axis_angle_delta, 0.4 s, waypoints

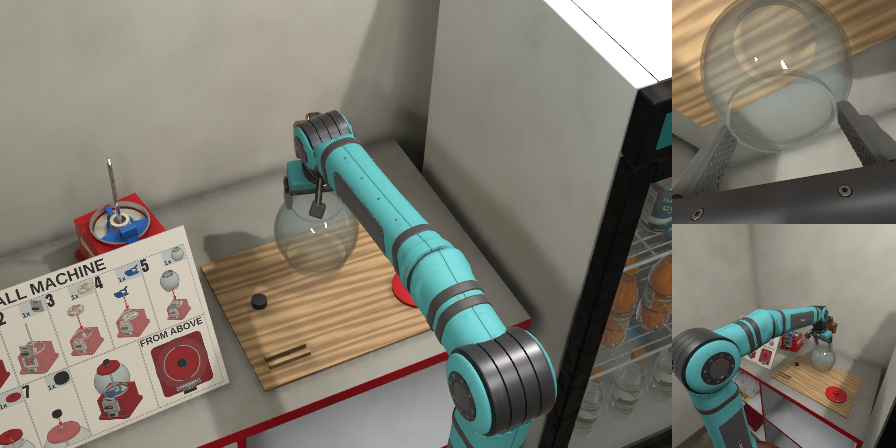R 639 28 176, 34 -6 -94, 18 98 0, 91. Base. Camera -682 507 1569, 65 -25 -72, -35 -94 2

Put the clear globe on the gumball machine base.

position: 3.6 10.2 11.9; rotation: 0.04 -0.01 1.00 20.1; gripper: 8.5
base: 0.0 0.0 0.0
